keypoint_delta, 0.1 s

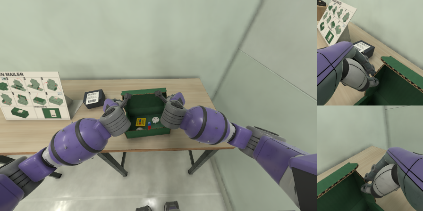R 48 381 400, -39 68 62, 81 -7 58, 0, tips 20 36 125, 25 53 126, 5 45 122, -10 44 55. L -181 382 369, 22 68 70, 93 7 -35, 0, tips 20 -38 125, 24 -55 125, 7 -50 125, -10 -43 56. Base. Camera 571, 0 73 69, 100 0 0

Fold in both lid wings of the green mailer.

R490522477496484514496482514t496516494i497491497m501501501r500500500 L513522481504484512496481515t496486495i498507498m499507497r500500500 B500500500
